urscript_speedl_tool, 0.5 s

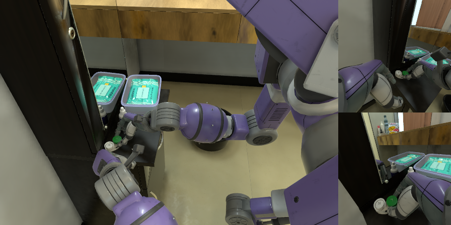R -179 645 571, -59 77 -25, -39 0 92, 14, tips 15 26 124, 15 68 125, 6 44 67, -10 40 59. L -140 595 446, 30 76 57, 89 0 -46, 24, tips 15 -20 124, 15 -74 125, 6 -43 75, -10 -41 66. Camera 661, -1 68 73, 100 2 0

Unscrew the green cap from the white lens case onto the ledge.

speedl(in_tool([-0.031, -0.051, -0.049, 0.03, 0.00, -0.04]), a=5) # right
rq_move(254) # right
set_thumb([0.000, 0.000, 0.000]) # right
set_index([0.000, 0.000, 0.000]) # right
set_middle([0.000, 0.002, -0.004]) # right
set_ring([0.000, 0.002, -0.004]) # right
speedl(in_tool([0.004, -0.003, 0.022, 0.00, 0.00, 0.00]), a=5) # left
rq_move(192) # left
set_thumb([0.000, 0.000, 0.000]) # left
set_index([0.000, 0.000, 0.000]) # left
set_middle([0.000, 0.000, 0.000]) # left
set_ring([0.000, 0.000, 0.000]) # left
